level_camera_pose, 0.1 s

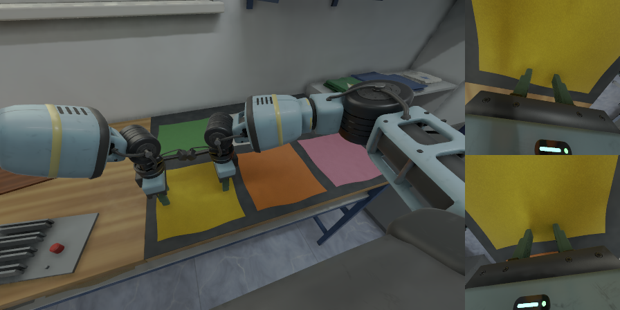R -30 461 333, 0 100 -1, -30 1 95, 41. L -209 459 282, 0 100 0, 30 0 -95, 41. Base. Head -18 45. Camera 484, 0 71 71, 100 0 0
R493615333500600499470501595041 L448615320500600500530500405041 B500500500 E500500

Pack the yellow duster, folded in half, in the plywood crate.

R493616333
